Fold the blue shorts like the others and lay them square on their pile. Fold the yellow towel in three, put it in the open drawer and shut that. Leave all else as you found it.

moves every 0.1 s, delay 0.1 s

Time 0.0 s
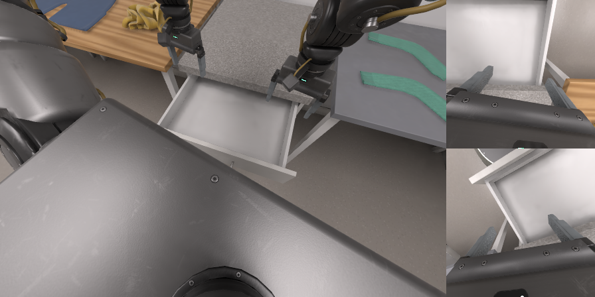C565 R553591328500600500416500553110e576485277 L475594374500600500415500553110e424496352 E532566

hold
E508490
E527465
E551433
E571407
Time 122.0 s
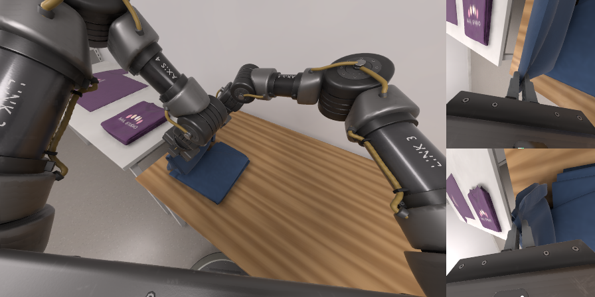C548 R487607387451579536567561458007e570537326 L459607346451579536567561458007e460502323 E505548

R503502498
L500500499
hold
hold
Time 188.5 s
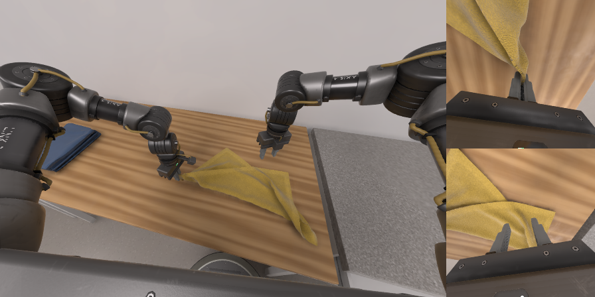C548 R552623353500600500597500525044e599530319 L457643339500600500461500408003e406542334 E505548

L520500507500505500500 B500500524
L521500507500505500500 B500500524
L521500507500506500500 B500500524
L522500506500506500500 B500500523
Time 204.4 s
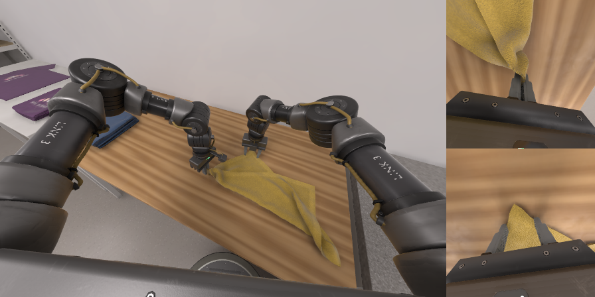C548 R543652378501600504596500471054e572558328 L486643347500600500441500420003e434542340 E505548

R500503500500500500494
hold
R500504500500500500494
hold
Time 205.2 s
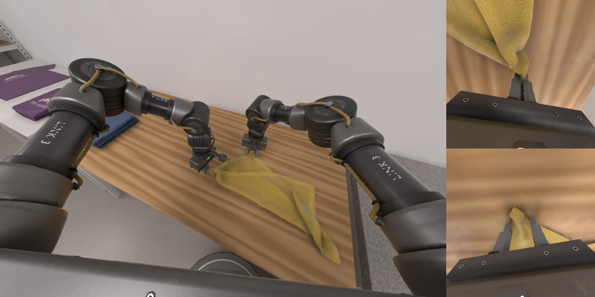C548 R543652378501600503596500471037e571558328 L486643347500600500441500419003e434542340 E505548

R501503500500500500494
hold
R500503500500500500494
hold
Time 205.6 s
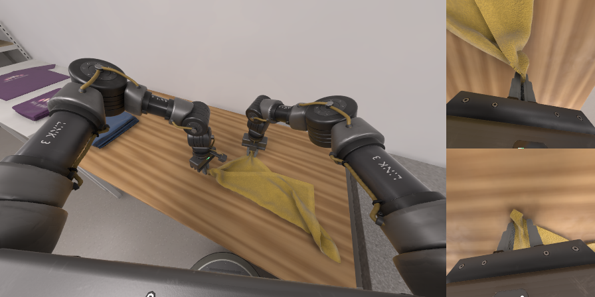C548 R543652378501600503596500471026e571558328 L486643347500600500441500419003e434542340 E505548

R500503500500500500494
hold
R500504500500500500493
R500503500500500500493
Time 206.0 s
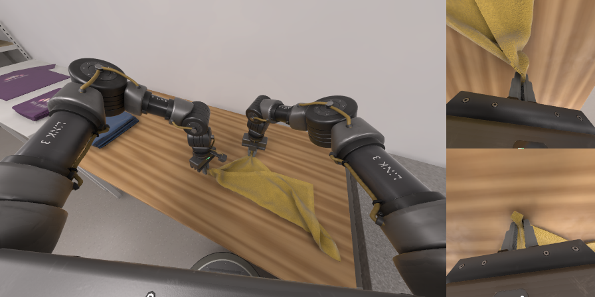C548 R543652378501600503596500471015e571558328 L486643347500600500441500419003e434542340 E505548

hold
hold
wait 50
R500497499499500500500 L500496500500499500500
R500490498499501500500 L501491500
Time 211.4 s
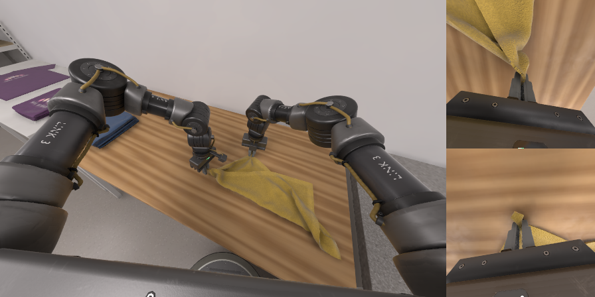C548 R543652378501600503596500471007e572558328 L486643347500600500441500419003e434542340 E505548

R499484498498502501500 L502487501500498500500
R499481498499503501500 L502487500500498501500
R499480498499503501500 L502486500500497501500
R498479498499503500500 L502485500500497501500
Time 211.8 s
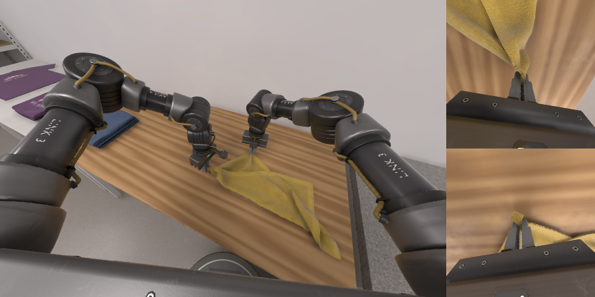C548 R542646377500600501595500468007e572555328 L486638347500600500443500418003e434539339 E505548

R498477498499503500500 L502483501500497500500
R498476497499504500500 L502483501499496500500
R499474496500504500500e506480499 L501480502500496500500
R500473495500504500500e506474498 L501478502500495500500
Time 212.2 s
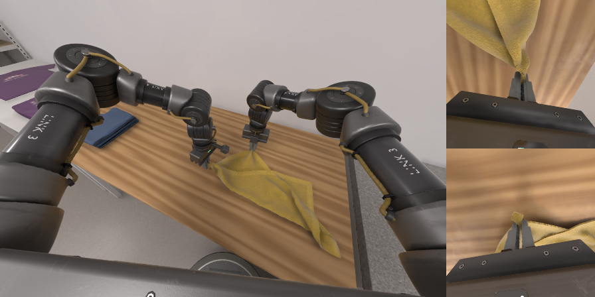C548 R542638376500600500593500464007e574550328 L487632347500600500447500415003e434535339 E505548

R501471494501505499500e509472497 L501476503501495499500
R503470492502506499500e510470496 L501475503501494499500
R504467490502507499500e515470494 L500472504502493499500
R506465488503507499500e517466492 L499470504503493498500
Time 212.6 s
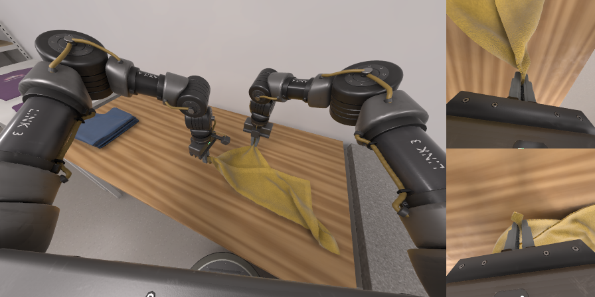C548 R542626374501600502590500457007e577540327 L488623348501600501453501412003e432530337 E505548

R507463487503507499500e516464490 L500467505503492498500
R508461486504508498500e516465489 L499465506504492498500
R508461486504508498500e513464487 L499465506504492498500
R508460487504508498500e512463485 L499463507504493497500
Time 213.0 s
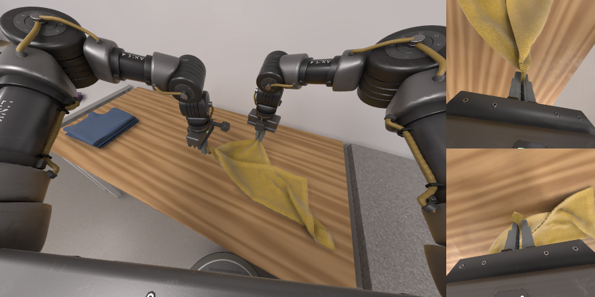C548 R545612369504600507586501449007e583526323 L487610350503600506463507408003e429522335 E505548

R507458489504508499500e510462483 L499462507504493497500
R506457490504507499500e505462482 L499460508505494497500e493470485
R504456491504507499500e503464481 L499460508505494498500e496465482
R503457492505506499500e503467482 L500459508505495498500e497467481
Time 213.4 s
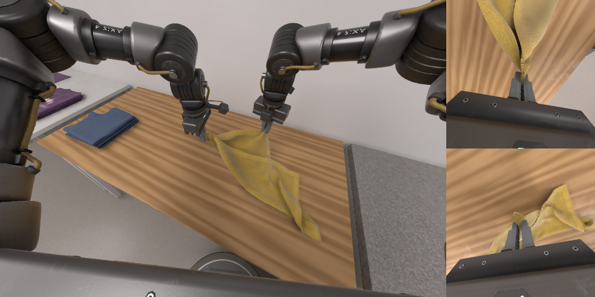C548 R548596365506599512580502440007e587512317 L487595353506599512471513405003e426512330 E505548

R503457494505506500500e502467479 L500459508505495498500
R503457495505506501500e501466478 L500458509505495498500
R503458495505506501500e502470478 L500459509506495499500
R502460495505506501500 L500460508506495499500e503471480
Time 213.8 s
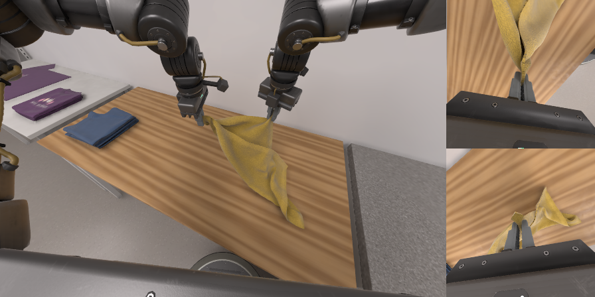C548 R549580362507598519575507434007e588499309 L487580357508598519478520405003e425501324 E505548

R502461495506505501500 L500462508506496499500e504471478
R502462496506505502500e502477479 L500462508505496499500
R502464496506504502500e500476477 L499464508505496500500
R501465498505504502500e499478478 L499465509506497500500
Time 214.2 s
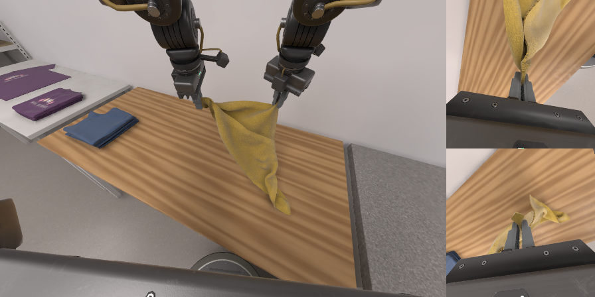C548 R549565361507596526570514430007e589490301 L487565360508596526483527405003e425491316 E505548

R500468498505504501500 L499468508506497500500e506482484
R500471498505503501500 L500470507505497500500e507480481
R500473499505503501500 L500472507505498500500e508482482
R501474499505503502500 L500473507504498500500
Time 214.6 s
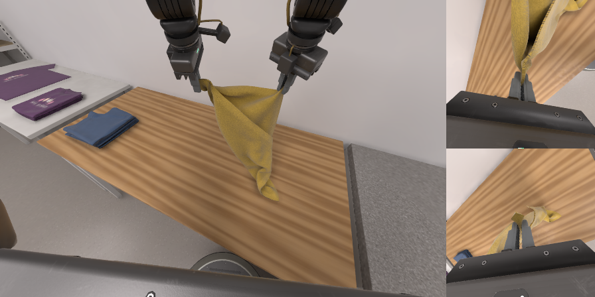C548 R550553360507595532567520428007e589482294 L487553363506594533487533407003e428484310 E505548

R501476499505503502500 L500475506504498500500
R500478500504502502500 L499477506504498500500
R500479500504502501500 L499479506504499500500
R500480500504501501500 L500479506504499500500
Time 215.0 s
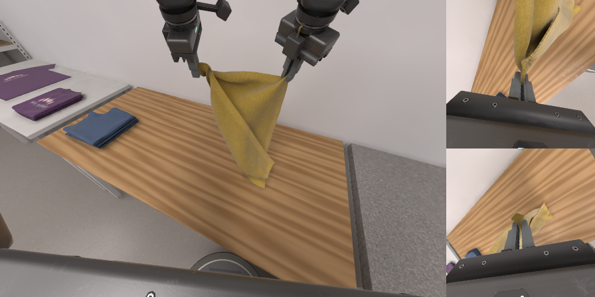C548 R550544360505593537564526427007e589479289 L486543365505593537488538408003e430479305 E505548

R500481500504501501500 L500480505504499500500
R500483500503501501500 L500482504504499500500
R500489500502501501500 L500488502
hold
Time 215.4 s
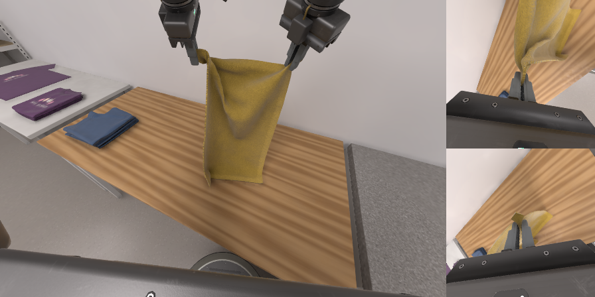C548 R550537360505591542562530428007e589477286 L486536367505591542489542410003e432477302 E505548

hold
L500500501
hold
R500499499
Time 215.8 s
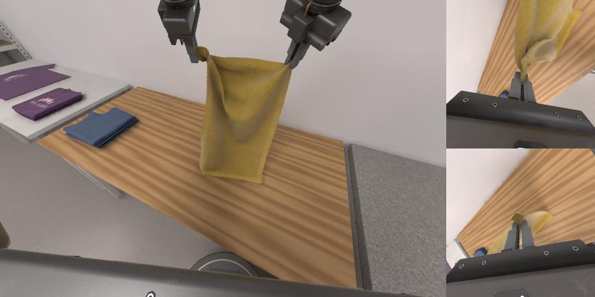C548 R550536360505591542562530428007e590476286 L486535367505591542489542410003e432476301 E505548

R500495499e499494499 L500496499e501495499
R500488500e499487499 L500489500e501488499
R500480500e499480499 L500479500e501480499
R500473499e499476499 L500473499e501476499
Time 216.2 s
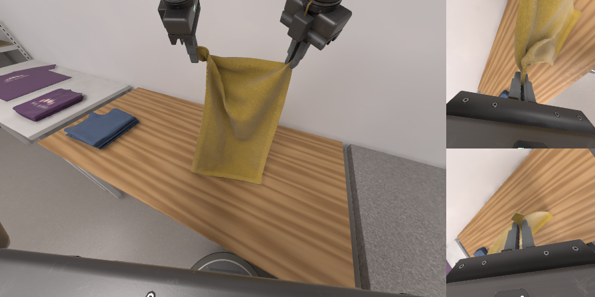C548 R550536360505591542562530428007e589477285 L487535367505591542489542410003e433477301 E505548

R500471499e498474499 L500470499e502474498
R500472499e499475499 L500472499e501475499
R500476500e499476500 L499475500e501477500
R500478500e500477500 L500478500e500478501
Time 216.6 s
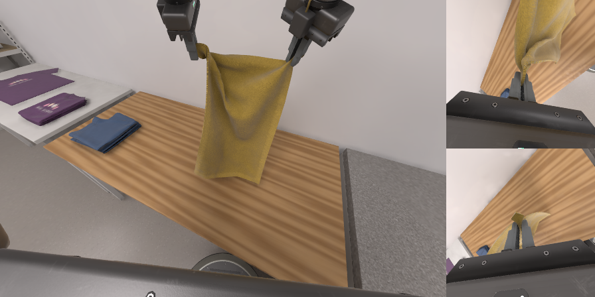C548 R550534360505591542562530428007e589477285 L486534367505591542489542410003e433477301 E505548

R500478500e500477501 L500478501e500477500
R500479500e501478501 L500479500e500477501
R500485500e502481503 L500485499e498480503
L500493499
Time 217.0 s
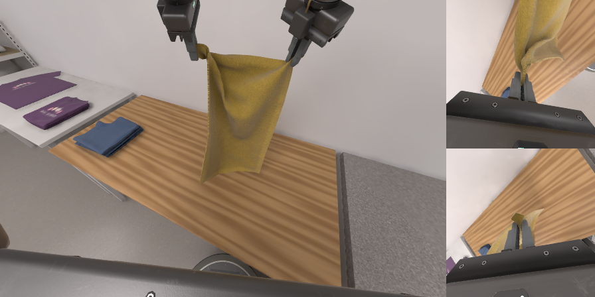C548 R550535360505591542562530428007e589477285 L486534367505591542489542410003e433477301 E505548

R500498500
R500500500
hold
hold
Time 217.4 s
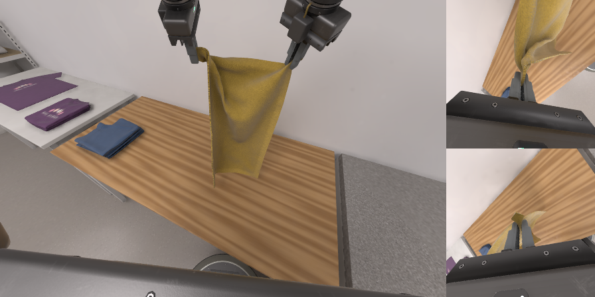C548 R550536360505591542562530428007e589476285 L486536367505591542489542410003e432476301 E505548

hold
B500500498
B500500490
B500500474
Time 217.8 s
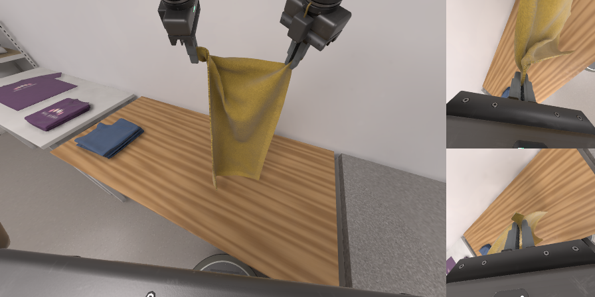C548 R550536360505591542562530428007e589476286 L486535367505591542489542410003e432476301 E505548

L502499500 B500500456
R504500499 B500500442
L505499499 B500500434
R504499498 L504499499 B500500432
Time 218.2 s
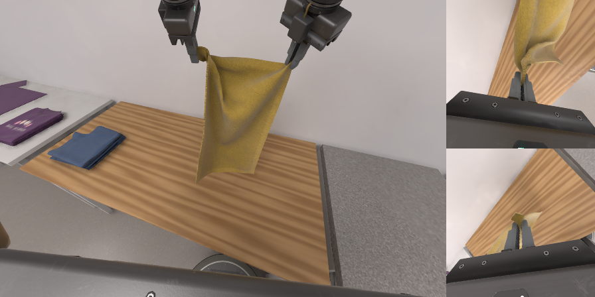C548 R550536360505591542562530428007e588476287 L487535367505591542490542410003e431476299 E505548

R501499499500501500500 B500500435
B500500443
L497500499500501500500 B500500455
L497500500 B500500471
